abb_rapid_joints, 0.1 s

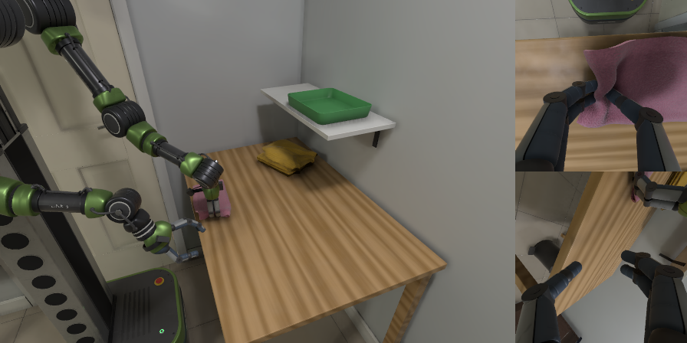R joints 11 -36 114 -15 -53 -33, 370 -266 854, 83 10 -54, 41 56 72, 56, tips 0 -37 146, 12 36 146, -12 36 147. L joints -47 29 45 -33 -102 -50, 459 -86 801, 1 5 -100, 14 99 5, 12, tips 0 16 146, 12 -12 147, -12 -14 148. Torso joints 719. Base. Camera 367 -887 1457, 27 81 -52, 94 -33 -3
T_ROB_R: MoveAbsJ [11.5,-36.3,114.2,-14.9,-52.9,-32.6], vmax, fine, tool0;
T_ROB_R: g_MoveTo 55.8;
T_ROB_R: Set_thumb [0.0,-37.0,145.5];
T_ROB_R: Set_index [11.5,36.3,146.3];
T_ROB_R: Set_middle [-11.5,35.6,146.9];
T_ROB_L: MoveAbsJ [-46.6,29.0,45.0,-33.0,-101.8,-50.1], vmax, fine, tool0;
T_ROB_L: g_MoveTo 11.5;
T_ROB_L: Set_thumb [0.0,15.8,145.8];
T_ROB_L: Set_index [11.5,-11.8,147.2];
T_ROB_L: Set_middle [-11.5,-13.8,148.4];
Set_torso [718.6];
Set_base [0.0,0.0,0.0];

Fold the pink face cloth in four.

T_ROB_R: MoveAbsJ [11.4,-36.3,114.2,-14.9,-53.0,-32.6], vmax, fine, tool0;
T_ROB_R: g_MoveTo 56.3;
T_ROB_R: Set_thumb [0.0,-37.6,145.9];
T_ROB_R: Set_index [11.5,36.4,146.2];
T_ROB_R: Set_middle [-11.5,36.0,147.0];
T_ROB_L: MoveAbsJ [-46.2,28.5,45.3,-33.1,-101.6,-50.4], vmax, fine, tool0;
T_ROB_L: g_MoveTo 0.0;
T_ROB_L: Set_thumb [0.0,15.7,144.8];
T_ROB_L: Set_index [11.5,-6.4,146.3];
T_ROB_L: Set_middle [-11.5,-10.4,146.5];
